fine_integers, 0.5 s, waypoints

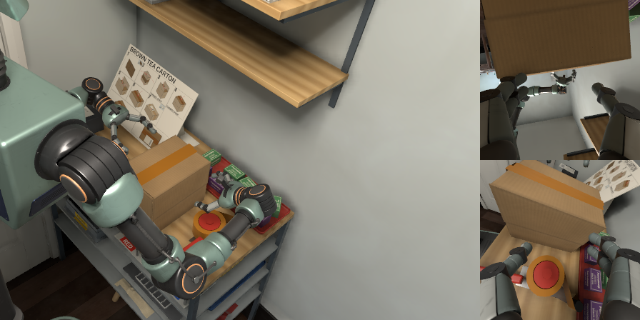R 505 -236 193, 17 81 -56, 93 4 35, 87, tips 0 -53 146, 12 52 147, -12 52 147. L 518 61 217, -6 -95 -32, 97 -13 20, 101, tips 0 60 146, 12 -58 146, -12 -58 147. Base. Camera -311 -688 1178, 68 31 -67, 53 -83 16
50474,-23585,19338,-15282,-19274,-11703,8744,0,-5280,14570,1152,5183,14676,-1151,5166,14675,51754,6144,21727,16042,12190,-9431,10091,0,5974,14576,1151,-5805,14628,-1151,-5848,14674,0,0,0

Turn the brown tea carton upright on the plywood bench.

53885,-21569,22004,-18641,-12201,-12669,8797,0,-5289,14564,1152,5216,14674,-1151,5201,14673,51750,6139,21736,16040,12187,-9432,10058,0,6007,14563,1151,-5837,14622,-1152,-5837,14642,1,-3,-2
